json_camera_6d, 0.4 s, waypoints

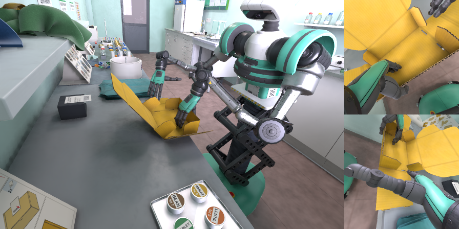R -69 -125 1032, -5 79 61, -17 59 -79, 96, tips 122 1 32, 26 142 100, 4 153 102, -18 145 97, -39 122 87. L 83 21 833, 24 78 58, 91 -39 15, 63, tips 18 -27 124, 21 -105 125, 4 -105 125, -13 -107 121, -28 -104 102. Base. Camera 1244, 7 -86 -50
{"right": {"position": [-0.069, -0.125, 1.032], "rotation": [0.984, 0.141, -0.105, -0.169, 0.594, -0.786], "gripper": 0.096, "thumb": [0.122, 0.001, 0.032], "index": [0.026, 0.142, 0.100], "middle": [0.004, 0.153, 0.102], "ring": [-0.018, 0.145, 0.097], "little": [-0.039, 0.122, 0.087]}, "left": {"position": [0.083, 0.021, 0.833], "rotation": [-0.345, -0.490, 0.800, 0.907, -0.393, 0.150], "gripper": 0.063, "thumb": [0.018, -0.027, 0.124], "index": [0.021, -0.105, 0.125], "middle": [0.004, -0.105, 0.125], "ring": [-0.013, -0.107, 0.121], "little": [-0.028, -0.104, 0.102]}, "base": [0.000, 0.000, 0.000]}

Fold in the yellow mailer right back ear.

{"right": {"position": [-0.079, -0.149, 1.041], "rotation": [0.996, 0.088, -0.017, -0.053, 0.431, -0.901], "gripper": 0.096, "thumb": [0.122, 0.001, 0.031], "index": [0.026, 0.142, 0.098], "middle": [0.004, 0.153, 0.102], "ring": [-0.018, 0.145, 0.097], "little": [-0.039, 0.123, 0.085]}, "left": {"position": [0.084, 0.028, 0.837], "rotation": [-0.344, -0.490, 0.801, 0.899, -0.419, 0.129], "gripper": 0.058, "thumb": [0.019, -0.035, 0.122], "index": [0.021, -0.105, 0.124], "middle": [0.004, -0.110, 0.125], "ring": [-0.013, -0.106, 0.121], "little": [-0.029, -0.105, 0.102]}, "base": [0.000, 0.000, 0.000]}
